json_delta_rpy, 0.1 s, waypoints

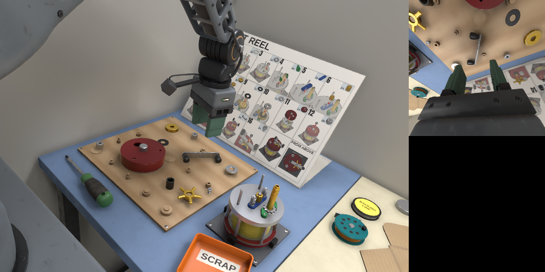R 579 91 95, -1 0 -100, 31 95 0, 49. Base. Camera 58 -277 455, 70 49 -52, 64 -75 15

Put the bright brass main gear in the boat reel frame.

{"arm": {"position": {"x": 20.7, "y": 68.2, "z": -20.8}, "rotation": {"roll": 0.1, "pitch": -0.2, "yaw": 0.3}}, "base": {"forward": -0.1, "left": 0.0, "turn_left": 0.1}}
